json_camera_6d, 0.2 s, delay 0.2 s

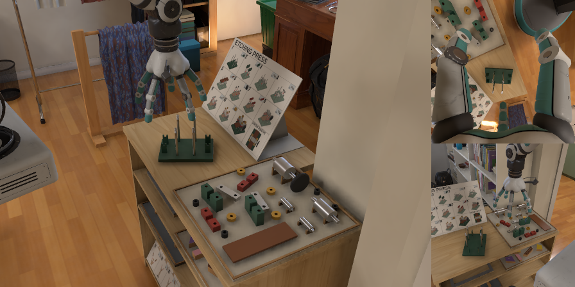R -117 -106 1137, 1 84 55, -64 -42 65, 158, tips 0 -90 147, 85 -28 147, 53 73 147, -53 73 147, -85 -28 147. Base. Camera 842, -1 -83 -55
{"arm": {"position": [-0.117, -0.106, 1.137], "rotation": [-0.770, 0.356, -0.530, -0.638, -0.418, 0.647], "gripper": 0.158, "thumb": [0.000, -0.090, 0.147], "index": [0.085, -0.028, 0.147], "middle": [0.053, 0.073, 0.147], "ring": [-0.053, 0.073, 0.147], "little": [-0.085, -0.028, 0.147]}, "base": [0.000, 0.000, 0.000]}

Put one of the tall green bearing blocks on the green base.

{"arm": {"position": [-0.113, -0.105, 1.136], "rotation": [-0.770, 0.355, -0.530, -0.638, -0.421, 0.644], "gripper": 0.158, "thumb": [0.000, -0.090, 0.147], "index": [0.085, -0.028, 0.147], "middle": [0.053, 0.073, 0.147], "ring": [-0.053, 0.073, 0.147], "little": [-0.085, -0.028, 0.147]}, "base": [0.035, -0.076, 0.002]}
